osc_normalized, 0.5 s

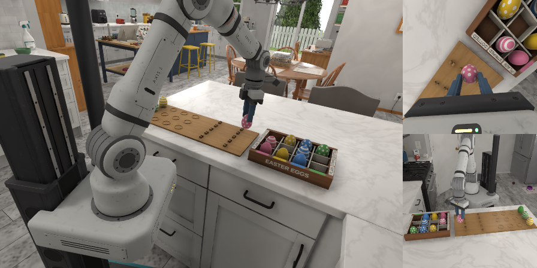R 400 422 105, -1 0 -100, 37 -93 0, 36. Base. Camera 322 -434 475, -11 87 -48, 99 15 6

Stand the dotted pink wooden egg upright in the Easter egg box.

[0.618, -0.096, 0.000, 0.000, 0.000, 0.000, 0.38, 0.000, 0.000, 0.000]
